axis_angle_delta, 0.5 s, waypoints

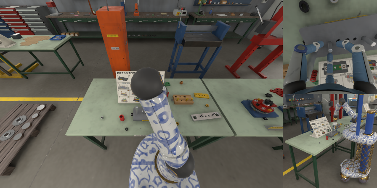R 413 32 917, 2 2 -100, 63 77 3, 40, tips 0 -28 147, 24 14 146, -24 14 147. Base. Head 0 50. Camera 17 151 1604, 65 0 -76, 0 -100 0

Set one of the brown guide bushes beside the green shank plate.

position: -0.7 -1.9 12.6; rotation: 0.03 0.01 -1.00 9.4; gripper: 4.0; thumb: 0.0 0.0 0.0; index: 0.0 0.0 0.0; middle: -0.1 0.0 0.0
base: 0.0 0.0 0.0
head: -0.1 0.0
